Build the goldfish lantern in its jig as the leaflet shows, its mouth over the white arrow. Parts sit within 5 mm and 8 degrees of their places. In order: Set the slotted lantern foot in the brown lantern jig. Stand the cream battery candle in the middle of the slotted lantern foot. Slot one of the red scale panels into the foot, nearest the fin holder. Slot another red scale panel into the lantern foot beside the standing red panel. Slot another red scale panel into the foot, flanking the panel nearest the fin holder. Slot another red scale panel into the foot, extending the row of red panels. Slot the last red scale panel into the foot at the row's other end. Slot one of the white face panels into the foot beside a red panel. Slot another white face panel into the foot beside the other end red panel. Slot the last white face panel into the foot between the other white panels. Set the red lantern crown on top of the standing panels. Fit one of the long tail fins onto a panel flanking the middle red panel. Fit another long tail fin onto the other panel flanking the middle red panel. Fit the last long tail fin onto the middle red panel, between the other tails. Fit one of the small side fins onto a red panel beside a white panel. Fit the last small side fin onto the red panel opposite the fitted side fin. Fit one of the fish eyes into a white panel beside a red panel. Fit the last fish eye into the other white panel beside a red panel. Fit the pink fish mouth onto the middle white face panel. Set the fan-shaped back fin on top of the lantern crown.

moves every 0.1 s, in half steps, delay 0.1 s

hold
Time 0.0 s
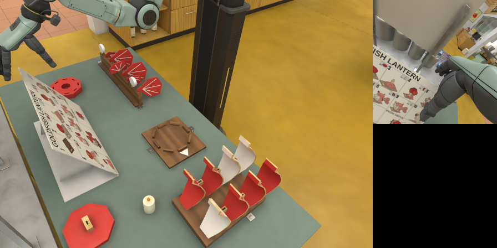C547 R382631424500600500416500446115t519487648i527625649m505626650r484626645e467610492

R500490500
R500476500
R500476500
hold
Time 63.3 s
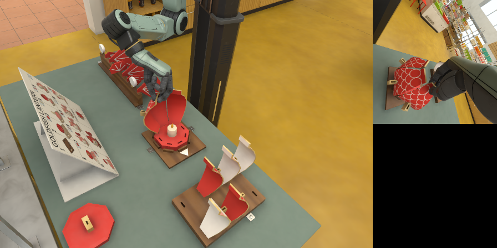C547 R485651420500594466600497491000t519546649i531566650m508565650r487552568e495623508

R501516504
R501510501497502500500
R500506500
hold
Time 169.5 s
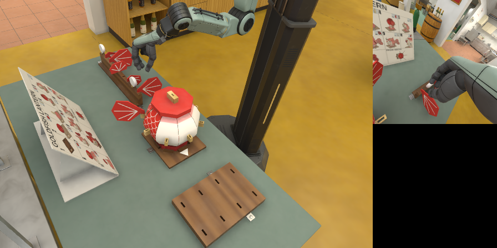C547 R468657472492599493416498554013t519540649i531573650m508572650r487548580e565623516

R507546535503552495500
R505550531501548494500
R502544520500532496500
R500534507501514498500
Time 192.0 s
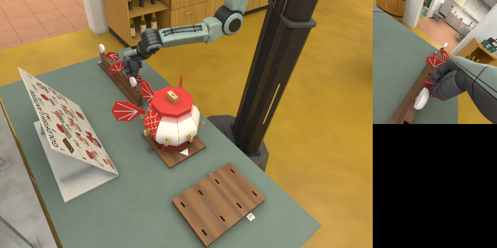C547 R450685493495600496440500580000t520547648i530566650m508565649r486549577e552621511

R500498500r500500497
R500486500r500500497
R500472500500498500500r500501497
R500464500r500501497
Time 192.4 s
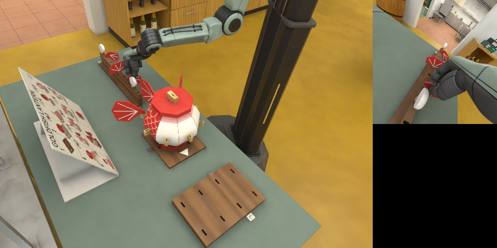C547 R450684493495600496440500580000t519547648i531566650m508565650r486548573e552621511

R499460497502494501500
R493446491502478501500r500501497
R490432482501462503500
R489428475501452503500
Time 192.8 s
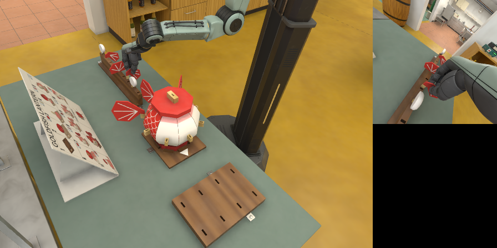C547 R450674492494600496434499575000t519547648i531566650m508565650r486550570e554622512

R490432469501448503500r500502499
R492438463500446504500
R494444455500446504500
R499450443501446503500
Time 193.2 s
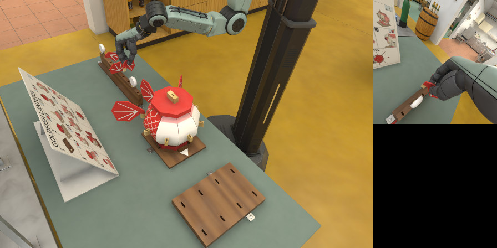C547 R448659485494600495410497544000t519547648i531566650m508565650r486552568e556622514

R501454436499446502500
R505462429500446500500
R507468421500446500500
R508472416500446500500
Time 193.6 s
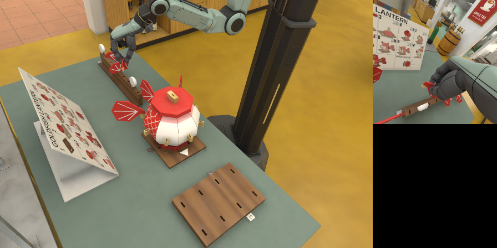C547 R448648469495600493400495499000t519547648i531566650m508565650r486552567e553622512

R510476413500446500500
R511482411500446500500
R509486410502446501500
R508488412502446501500
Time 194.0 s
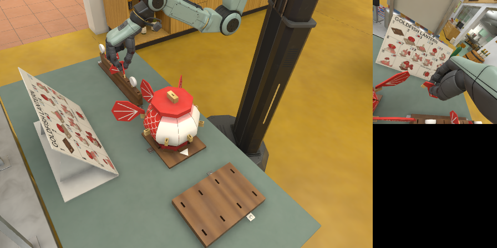C547 R450643450497600494409495458000t519547648i531566650m508565650r486552567e546620507

R508490412502446501500
R508494416501446503500
R506498420499446502500
R507502425499446502500
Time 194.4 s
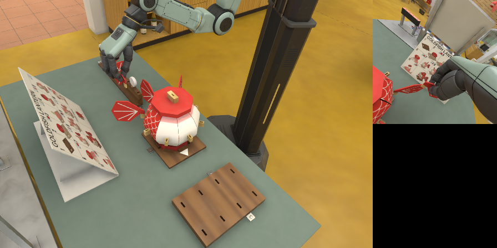C547 R452641431497600495434494425000t519547648i531566650m508565650r486552567e537616500

R509504429501446503500
R512508433499446502500
R514512436499446502500
R518520446499446502500
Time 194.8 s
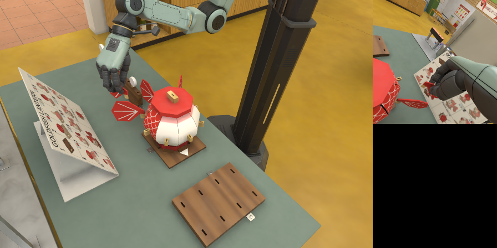C547 R454642415497600494470494405000t519547648i531566650m508565650r486552567e528610493

R522524450500446500500
R526528455501446498500
R531532460501446498500
R532536465501446498500
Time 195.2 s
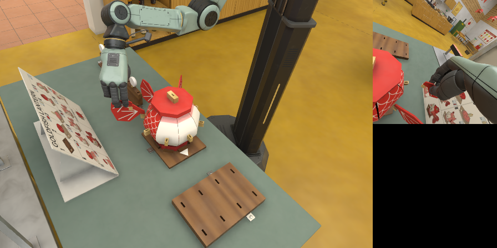C547 R459647405499600494512495401000t519547648i531566650m508565650r486552567e520603485

R534538469501448498500
R535540472501450498500
R537542477503454499500
R529538487503466499500
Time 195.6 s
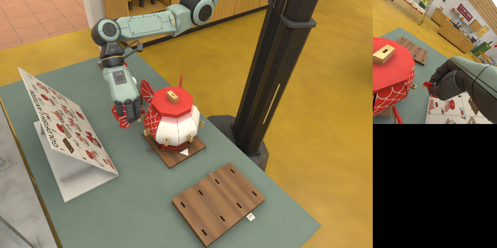C547 R466655399501600495545495411000t519547648i531566650m508565650r486552567e515596478

R521534496501480498500
R511522502
R505510503500498500500
hold
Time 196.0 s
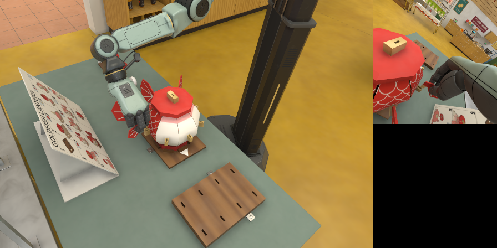C547 R471663397503600497560496420000t519547648i531566650m508565650r486552567e512591473

R500500500
hold
hold
R502502501
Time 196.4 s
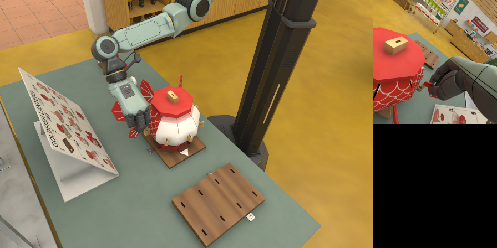C547 R471663397503600497560496420000t519547648i531566650m508565650r486552567e512591473

R502504504t500511497m500494497
R502506504
R502506504
R502510501
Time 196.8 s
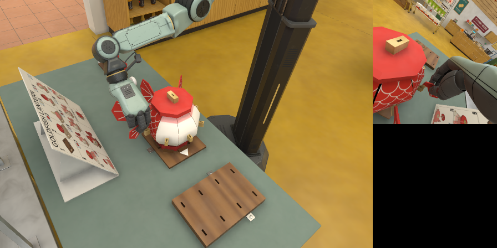C547 R471664398503600497560496420000t519547649i531565650m508565650r486552567e513591474

R500512500
R500508500
R500504500
hold
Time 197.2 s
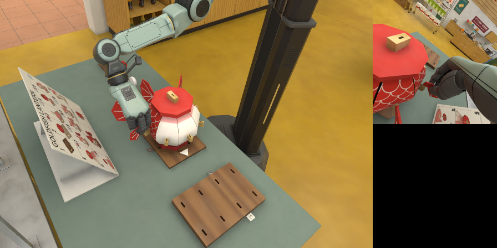C547 R471666398503600497560496420000t519547649i531565650m508565650r486552567e512591473

R500500500
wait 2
R502510501497498501500
R501518503495496501500
R501514503
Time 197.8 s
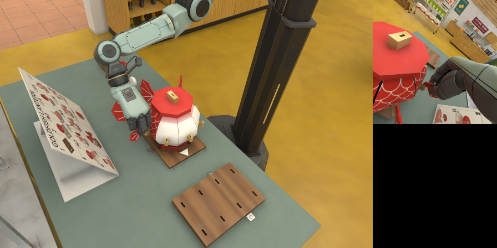C547 R472668398502600496561495421000t519547649i531565650m508565650r486552567e512591473

R499506502497500501500
hold
hold
hold
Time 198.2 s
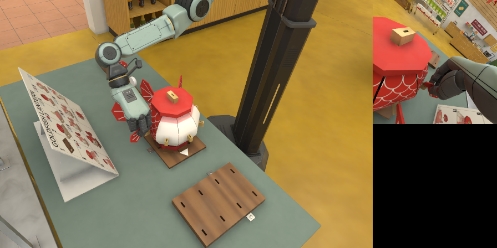C547 R472669398502600494562494422000t519547649i531565650m508565650r486552567e512591474

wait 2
R499500502t501509497i499496498m499496498
R499498502t500503499i500499499m500498499
Rt500499500i500501500m501500500
Rm500501500
R500502500t500499500i500501500
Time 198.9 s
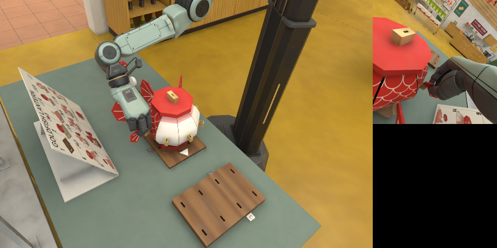C547 R471669398502600494562494422001t519546649i531566650m509566650r486552567e512591474

Ri500501500m500501500
Rt500497500i500503500m500503500
Rt500495500i500505500m500505500r500498503
Ri500504500r500497507
